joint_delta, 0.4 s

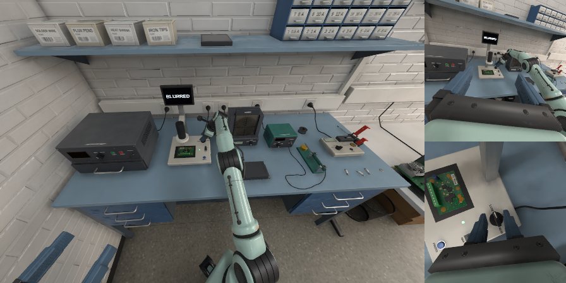R joints 21 43 -35 40 45 67 92, 508 -529 70, 51 12 -85, 51 -84 19, 36. L joints -43 -39 -21 133 55 32 88, 235 68 354, 49 -87 -7, -87 -49 -1, 94. Torso joints 278. Camera 11 -61 703, 47 -53 -70, -75 -66 0

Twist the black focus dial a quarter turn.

R514528505466496505479500 L499500499500500500500500
